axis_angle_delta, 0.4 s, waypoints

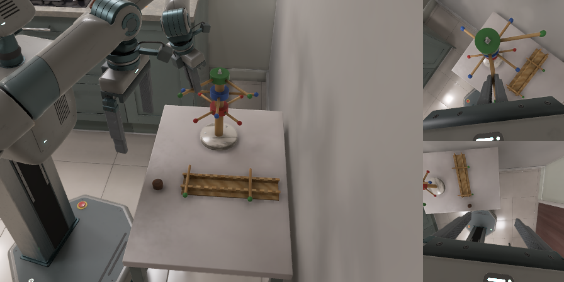R 498 -156 482, 0 0 -100, 0 -100 0, 128. L 489 270 290, 13 21 -97, 84 -54 0, 8. Base. Camera 861 -749 1082, -22 69 -69, 95 30 0

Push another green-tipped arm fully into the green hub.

right position: 0.0 -0.2 0.0
left position: 1.0 1.5 0.1; rotation: 0.74 -0.33 0.59 0.9; gripper: 0.0
base: 0.0 0.0 0.0
